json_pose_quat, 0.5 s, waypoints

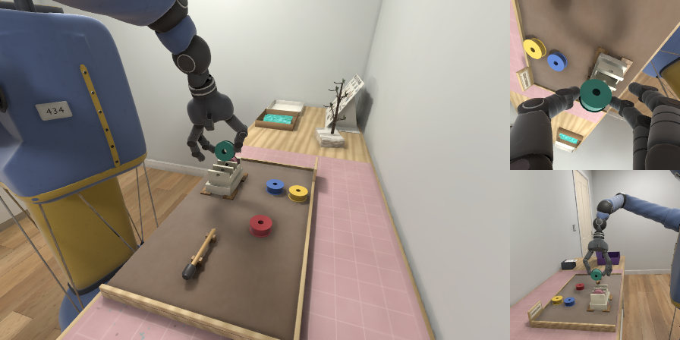R 519 198 174, -4 38 -93, -81 -55 -19, 66, tips 0 -37 178, 15 68 178, -15 36 180. Camera 934 -269 455, -48 73 -49, 83 56 3
{"arm": {"position": [0.519, 0.198, 0.174], "rotation": [0.162, -0.875, 0.444, 0.105], "gripper": 0.066, "thumb": [0.000, -0.037, 0.178], "index": [0.015, 0.068, 0.178], "middle": [-0.015, 0.036, 0.180]}}

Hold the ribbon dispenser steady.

{"arm": {"position": [0.492, 0.222, 0.148], "rotation": [0.141, -0.849, 0.485, 0.156], "gripper": 0.051, "thumb": [0.000, -0.030, 0.176], "middle": [-0.015, 0.022, 0.177]}}
